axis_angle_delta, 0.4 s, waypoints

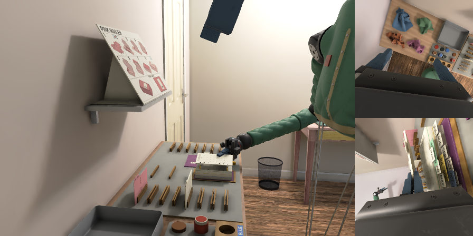R 517 -290 101, 65 74 -15, -1 -19 -98, 4. L 586 762 604, 36 2 -93, 4 -100 0, 110. Base. Camera 599 1050 573, 9 -97 -21, -100 -9 -1

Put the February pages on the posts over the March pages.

right position: 0.0 0.0 0.1; rotation: -0.81 -0.22 0.54 0.5; gripper: 0.0
left position: 0.0 0.0 0.0; rotation: 0.96 -0.27 0.06 0.2
base: 0.0 0.0 0.0
